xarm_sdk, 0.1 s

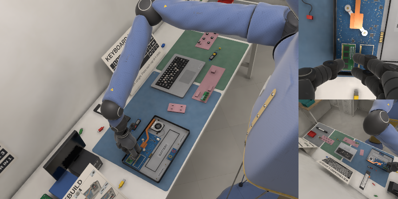R 685 76 65, 1 1 -100, -98 22 0, 14, tips 0 -19 177, 15 18 178, -15 17 178. Base. Camera 207 581 1239, 33 -55 -77, -92 -35 -14
arm.set_servo_cartesian([685.1, 76.3, 64.9, -179.8, 0.5, -102.8])
arm.set_gripper_position(76)
arm.move_thumb(0.0, -18.6, 176.6)
arm.move_index(15.2, 17.8, 178.5)
arm.move_middle(-15.2, 17.2, 178.1)
base.move(0.0, 0.0, 0.0)

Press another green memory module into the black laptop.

arm.set_servo_cartesian([687.2, 55.7, 84.0, -179.9, 0.5, -108.4])
arm.set_gripper_position(79)
arm.move_thumb(0.0, -18.9, 176.7)
arm.move_index(15.2, 17.7, 178.5)
arm.move_middle(-15.2, 17.6, 178.2)
base.move(0.0, -0.1, 0.0)
